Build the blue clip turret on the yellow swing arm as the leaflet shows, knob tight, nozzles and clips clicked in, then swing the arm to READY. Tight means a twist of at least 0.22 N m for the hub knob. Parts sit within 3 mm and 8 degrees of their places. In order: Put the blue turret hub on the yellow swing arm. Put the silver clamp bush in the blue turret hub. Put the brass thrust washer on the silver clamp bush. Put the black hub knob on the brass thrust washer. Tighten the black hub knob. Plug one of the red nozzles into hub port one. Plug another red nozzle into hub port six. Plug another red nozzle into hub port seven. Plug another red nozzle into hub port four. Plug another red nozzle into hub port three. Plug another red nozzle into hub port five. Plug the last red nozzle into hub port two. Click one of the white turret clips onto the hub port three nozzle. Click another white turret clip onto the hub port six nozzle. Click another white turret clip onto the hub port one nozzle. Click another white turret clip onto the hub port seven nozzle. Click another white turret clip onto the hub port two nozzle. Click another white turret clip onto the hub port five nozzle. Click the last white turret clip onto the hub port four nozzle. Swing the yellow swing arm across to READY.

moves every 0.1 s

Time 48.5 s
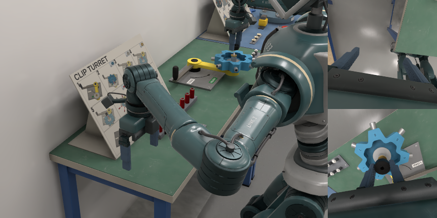C530 R575666658500600500433500426035e647617637 L485660459500600500554500584110e526620398

R501506500
R500506500
R500506500
R500505500
R500505500
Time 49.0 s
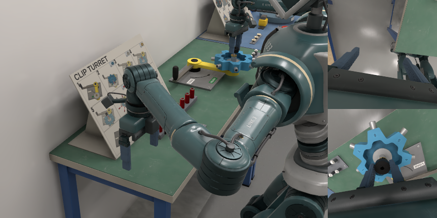C530 R575669658500600501433500426035e648618636 L485660459500600500554500584110e526620398

R500506500
R500506500500504500500
R501504500500523499500
R501502500500544500500
R501502500500553500500e500497500 Le499500500
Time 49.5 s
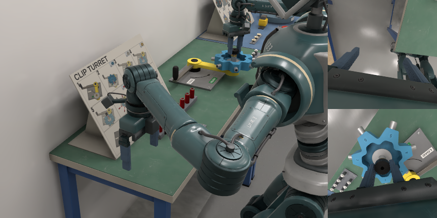C530 R575671658500600501408500461035e648618636 L485660459500600500554500584110e526620398

R501502500500555500500
R501502500500556500500
R500502500500556500500
R500502500500556500500
R500502500500556501500
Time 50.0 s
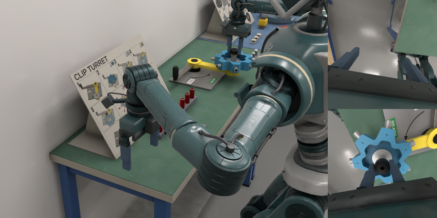C530 R575671658500600501420499560035e648618637 L485660459500600500554500584110e526620398

R501502500500556501500
R500502500500555501500
R500502500500555500500
R500502500500556500500e500497500 Le499500500
R500502500500556500500
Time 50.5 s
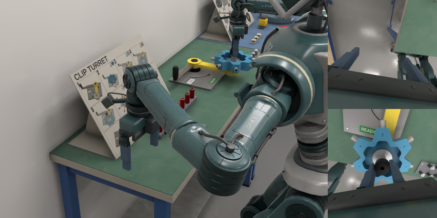C530 R575671658500600501511499599035e648618637 L485660459500600500554500584110e526620398

R500502500500555500500
R500502500500555500500
R500502500500556500500
R500502500500555500500
R500502500500556500500
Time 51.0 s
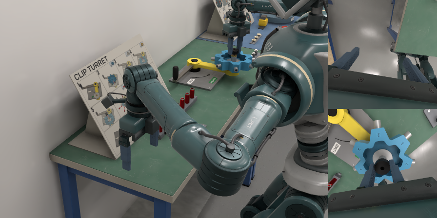C530 R575671658500600501592499540035e647618637 L485660459500600500554500584110e526620398

R500502500501555500500
R501502500501555500500
R501502500500555501500e501497500 Le499500500
R501502500500555501500
R501502500500556500500
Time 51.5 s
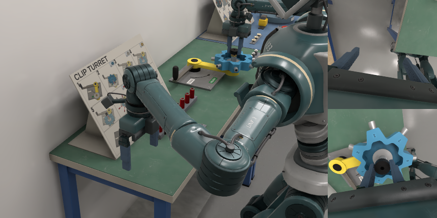C530 R575671658500600501581501442035e648617637 L485660459500600500554500584110e526620398

R501502500500556500500
R501502500500556500500
R501502500500551500500
R501502500500532500500
R501502500500512500500
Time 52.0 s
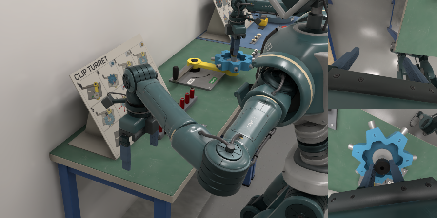C530 R575671658500600501514501401035e648618637 L485660459500600500554500584110e526620398

hold
hold
R501502500500500500510
hold
hold
hold
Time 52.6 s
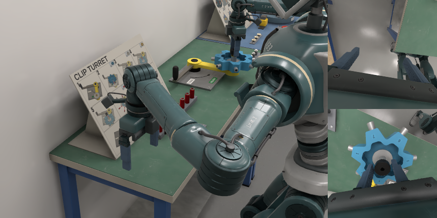C530 R576672658500600501513501401045e648618637 L485660459500600500554500584110e526620398

R500500500500496500500
R500499500500476500500
R500498500500455500500
R500498500500445500500
R500499500500443500500e500497500 Le499500500
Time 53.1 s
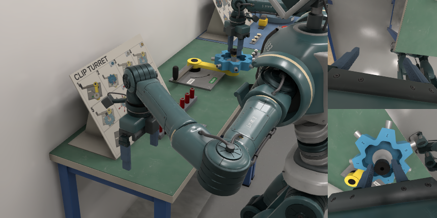C530 R576671658500600501565501424045e648618637 L485660459500600500554500584110e526620398

R500500500500443500500
R500500500500444500500
R500500500500443500500
R500500500500443500500
R500500500500443500500
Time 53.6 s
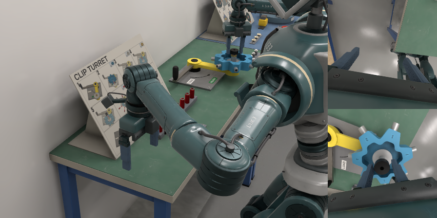C530 R576671658500600501598500521045e648618636 L485660459500600500554500584110e525620398

R500500500500443500500
R500500500500444500500e500497500 Le499500500
R500500500500444500500
R499500500500443500500
R500500500500443500500
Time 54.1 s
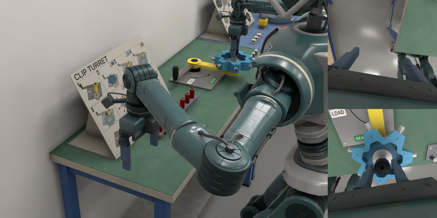C530 R575671658500600501528499596045e648618637 L485660459500600500554500584110e525621398

R500500500500444500500
R500500500500444500500
R500500500500443500500
R500500500500443500500
R500500500500443500500
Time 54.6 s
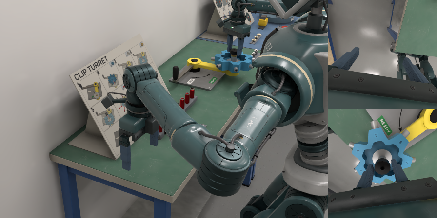C530 R575671658500600501429499571045e648618636 L485660459500600500554500584110e525621398

R500500500500442500500e500497500 Le499500500
R500500500500443500500
R500500500500443500500
R500500500500443499500
R500500500500444500500
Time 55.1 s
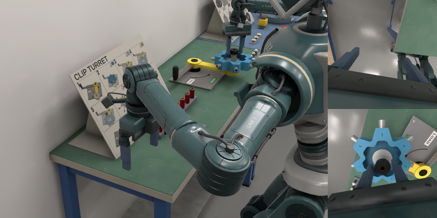C530 R575671658500600501404500470045e648618637 L485660459500600500554500584110e525621398

R500500500500444500500
R500500500500447500494
R500500500500466500500
hold
R500500500500499500494
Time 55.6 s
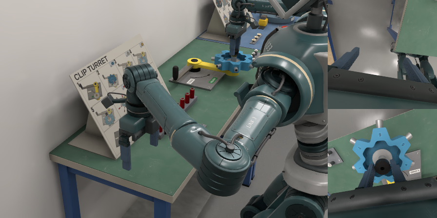C530 R575671658500600501448500415039e648618636 L485660459500600500554500584110e525621398

hold
R500500500500500500494
hold
hold
R500500500500504500500
R500500500500524500500
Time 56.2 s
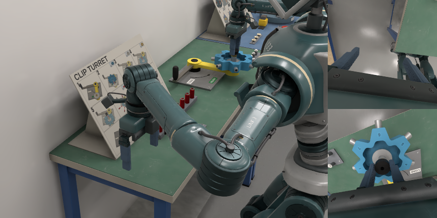C530 R575671658500600501442500418034e648618637 L485660459500600500554500584110e525621398

R500500500500546500500e500497500 Le499500500
R500500500500555500500
R500500500500556500500
R500500500500557500500
R501500500500557500500
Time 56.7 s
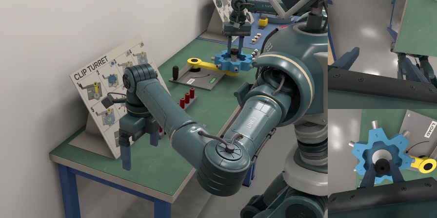C530 R575671658500600501400500509034e648618637 L485660459500600500554500584110e525621398

R501500500500557500500
R501500500500557500500
R501500500500558500500e500497500 Le499500500
R501500500500558500500
R501500500500557500500
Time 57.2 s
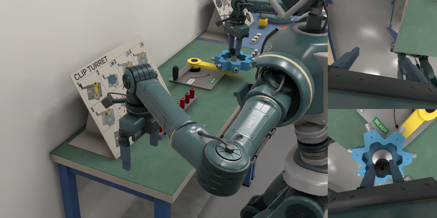C530 R575671658500600501461499592034e648617637 L485660459500600500554500584110e525621398

R501500500500557500500
R501500500500557500500
R501500500500557500500
R501500500500557500500
R501500500500557500500
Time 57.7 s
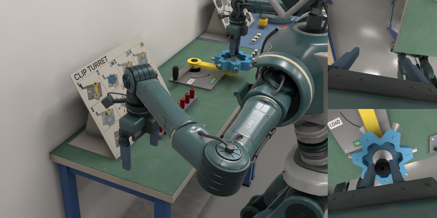C530 R575671658500600501563499578034e648618637 L485660459500600500554500584110e525621398

R501500500500557500500
R501500500500557500500e501497500 Le499500500
R501500500500557500500
R501500500500558500500
R501500500501557500500
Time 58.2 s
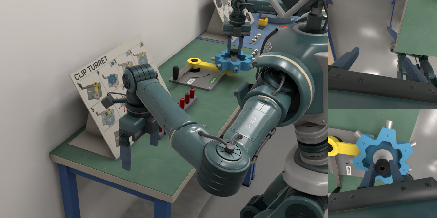C530 R575671658500600501598500481034e648618637 L485660459500600500554500584110e525621398

R501500500501557500500
R500500500500557500500
R500500500500557501500
R500500500500557501500
R500500500500553500500e500497500 Le499500500
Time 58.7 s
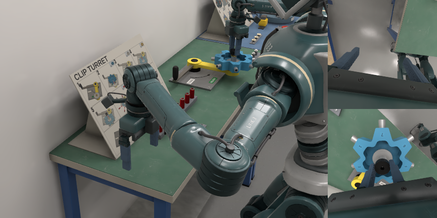C530 R575671658500600501531501405034e648618637 L485660459500600500554500584110e525621398

R500500500500533500500
R500500500500512500500
hold
hold
R500500500500500500510
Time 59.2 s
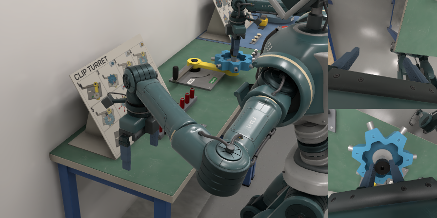C530 R575671658500600501511501401034e648617637 L485660459500600500554500584110e525621398

hold
hold
hold
R500500500500496500500
R500500500500476500500
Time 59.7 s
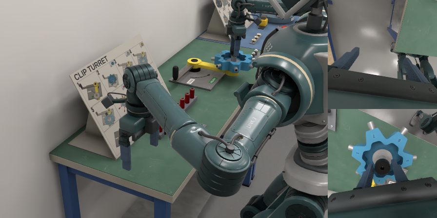C530 R575671658500600501518501402044e648617637 L485660459500600500554500584110e525621398

R500500500500454500500
R500500500500445500500
R500500500500444500500
R500500500500443500500
R500500500500443500500
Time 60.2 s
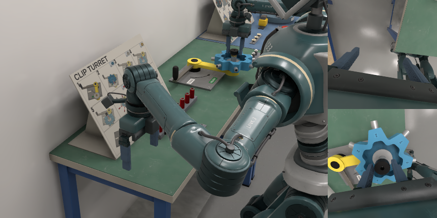C530 R575671658500600501594500466044e648618637 L485660459500600500554500584110e525621398

R500500500500443500500
R500500500500443500500e500497500 Le499500500
R500500500501443500500
R500500500501443500500
R500501500500443500500
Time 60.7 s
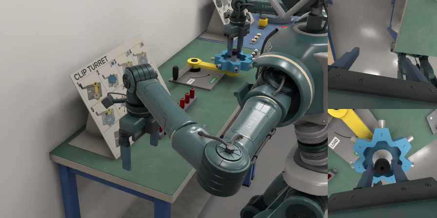C530 R575671658500600501574499567044e648618636 L485660459500600500554500584110e525621398

R500500500500444500500
R500500500500443500500
R500500500500443499500
R500500500500443499500
R500500500500443500500e500497500 Le499500500
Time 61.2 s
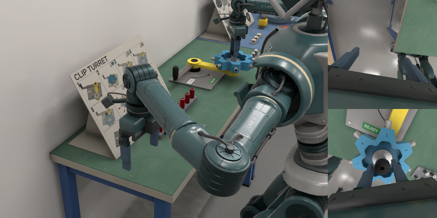C530 R575671658500600501476499597044e648618637 L485660459500600500554500584110e525621398

R500500500500443500500
R500499500500443500500
R500500500500443500500
R500500500500443500500
R500500500500443500500
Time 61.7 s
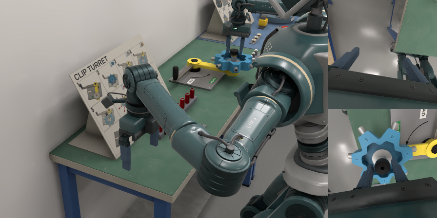C530 R575671658500600501403499524044e648618636 L485660459500600500554500584110e525621398

R500500500500443499500
R500500500500444499500
R500500500500443500500e500497500
R500500500500443500500
R500500500500447500494
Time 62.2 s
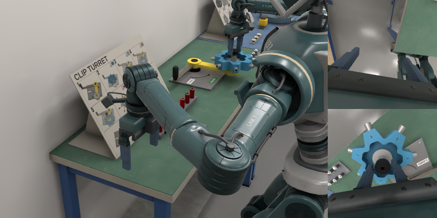C530 R575671658500600501432501426044e648617636 L485660459500600500554500584110e526620398

R500501500500467500500
R500500500500488500494
hold
R500500500500500500494
hold
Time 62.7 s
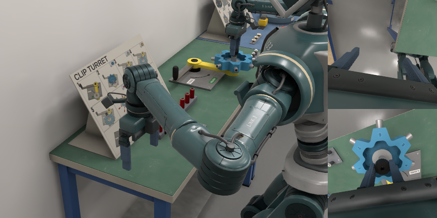C530 R575671658500600501448501414033e648618636 L485660459500600500554500584110e526620398

R500500500500505500500
R500500500500525500500
R500500500500545500500
R500500500500555500500
R500500500500557500500
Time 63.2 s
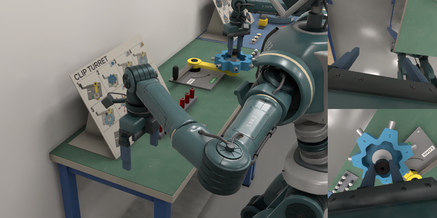C530 R575671658500600501406500466033e648618636 L485660459500600500554500584110e526620398

R500500500500557500500
R501500501500557500500e500497500 Le499500500
R501500501500557500500
R501500501500557500500
R501500500500557500500
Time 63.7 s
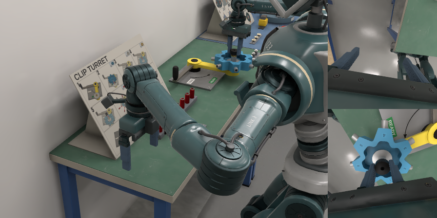C530 R575672658500600501426499567033e648618637 L485660459500600500554500584110e526620398

R501500500500557500500
R501500500500557500500
R501500500500557500500
R501500500500557500500
R501500500500557500500e501497500 Le499500500
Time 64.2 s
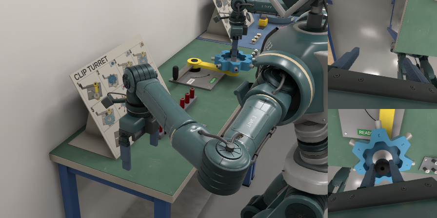C530 R575672658500600501524499597033e647618637 L485660459500600500554500584110e526620398

R501500500501558500500
R501500500501557500500
R501500500500557500500
R501500500500557500500
R501500500500557500500
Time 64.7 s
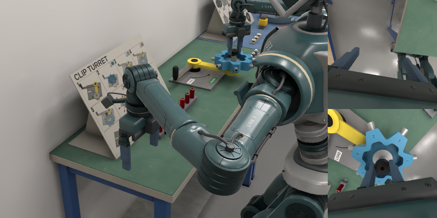C530 R575672658500600501597500524033e648618637 L485660459500600500554500584110e526620398

R501500500500557500500
R501500500500557500500
R501500500500558500500e501497500 Le499500500
R500500500500557500500
R500500500501557500500
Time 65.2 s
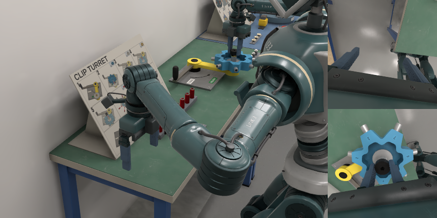C530 R575672658500600501567500426033e648618637 L485660459500600500554500584110e526620398

R500500500501557500500
R500500500500553501500
R500500500500533501500
R500500500500512500500
hold
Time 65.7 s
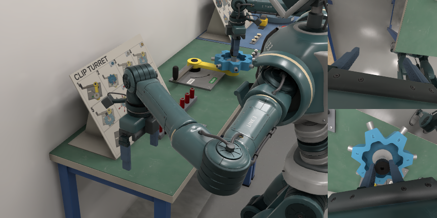C530 R575672658500600501511501401033e648618637 L485660459500600500554500584110e526620398

hold
R500500500500499500511
hold
hold
hold
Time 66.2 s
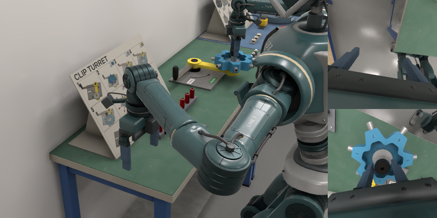C530 R575672658500600501512501401044e648618637 L485660459500600500554500584110e526620398

R500500500500496500500
R500500500500476500500
R500500500500455500500
R500500500500445500500
R500500500500443500500
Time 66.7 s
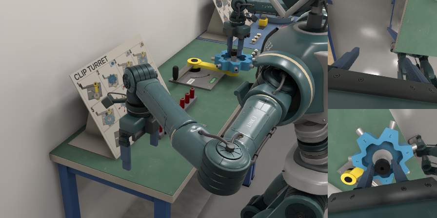C530 R575672658500600501571500430044e648618637 L485660459500600500554500584110e526620398

R500500500501443500500e500497500 Le499500500
R500500500501443500500
R500499500500443500500
R500500500500443499500
R500500500500443500500
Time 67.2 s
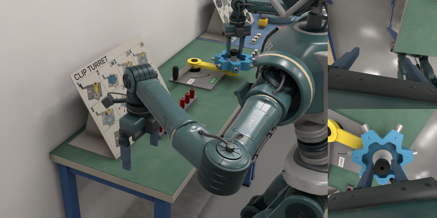C530 R575672658500600501596499529044e648618637 L485660459500600500554500584110e526620398

R500500500500443500500
R500500500500443500500
R500500500500443500500
R500500500500443500500e500497500 Le499500500
R500500500500443500500
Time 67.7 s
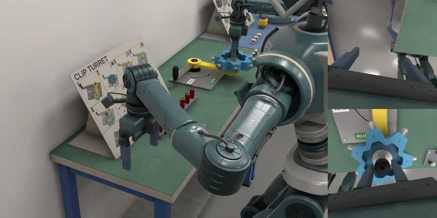C530 R575672658500600501519499598044e648618637 L485660459500600500554500584110e526620398

R500500500500442500500
R501500500500443499500
R500500500500443500500
R499500500500443500500
R500500500500443500500
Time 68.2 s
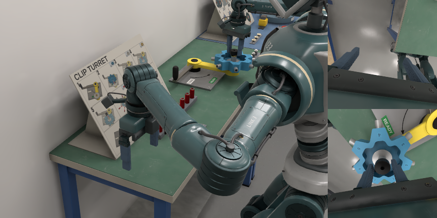C530 R575672658500600501422499563044e648618637 L485660459500600500554500584110e526620398

R500500500500443500500
R500500500500443500500e500497500 Le499500500
R500500500500443499500
R500500500500443500500
R500500500500443500500
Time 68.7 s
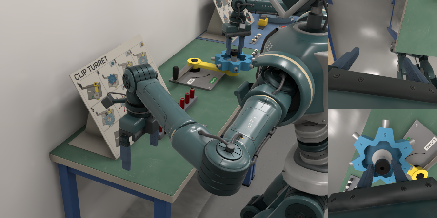C530 R575672658500600501408500461044e648618637 L485660459500600500554500584110e526620398

R500500500500443500500
R500500500500447500494
R500500500500467500500
R500500500500489499494
R500500500
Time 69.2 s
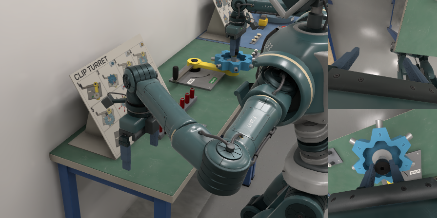C530 R575672658500600501448501415035e648618637 L485660459500600500554500584110e526620398

R500500500500500500494
hold
R500500500500504500500
R500500500500524500500
R500500500500546500500
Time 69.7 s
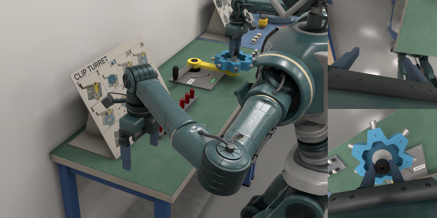C530 R575672658500600501428501430034e648618637 L485660459500600500554500584110e526620398

R500500500500555500500
R500500500500556500500e501497500 Le499500500
R500500501501557500500
R500500501501558500500
R501500501500557500500
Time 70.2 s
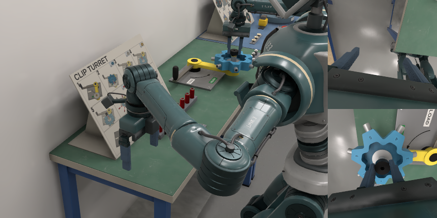C530 R575672658500600501405500530034e648618637 L485660459500600500554500584110e526620398

R501500500500557501500
R501500500501557500500
R501500500500558500500
R501500500500557500500
R501500500500557500500e501497500 Le499500500
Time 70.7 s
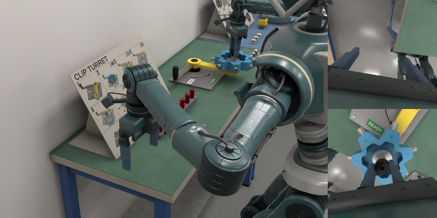C530 R575672658500600501481499598034e648618637 L485660459500600500554500584110e526620398

R501500500500557500500
R501500500500558500504
R500500500500557500500
R500500500500557500500
R500500500500558500500
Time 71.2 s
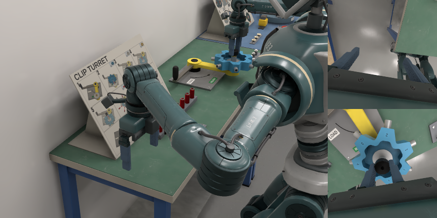C530 R575672658500600501578499563033e648618637 L485660459500600500554500584110e526620398

R500500500500558500500
R500500501500557500500
R500500501500556500500e500497500 Le499500500
R501500501500557500500
R501500501500558500500
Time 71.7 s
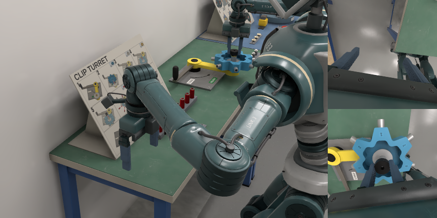C530 R575672658500600501592500461033e648618637 L485660459500600500554500584110e525621398

R501500501500558500500
R501500500500558500500
R501500500501557500500
R501500500500553500500
R501500500500533500500
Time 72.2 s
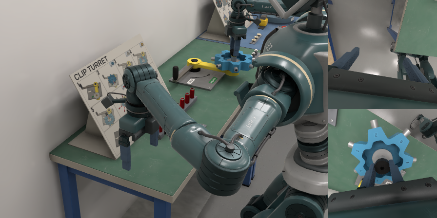C530 R575672658500600501516501401033e648618637 L485660459500600500554500584110e526621398

R501500500500512500500
hold
hold
R501500500500500500511
hold
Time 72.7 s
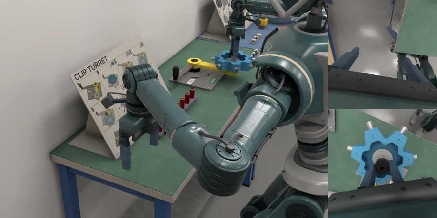C530 R575672658500600501511501401037e648618637 L485660459500600500554500584110e525621398

hold
hold
R500500500500495500500
R500500500500476500500
R500500500500457500500e500497500 Le499500500
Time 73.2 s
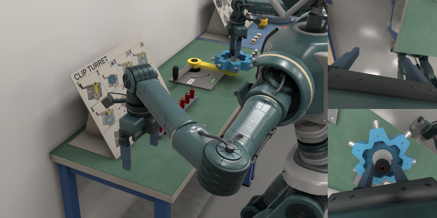C530 R576672658500600501535501406044e648618637 L485660459500600500554500584110e526621398

R500500500500448500500
R500500500500446500500
R500500500500446500500
R500500500500446500500
R500500500500446500500
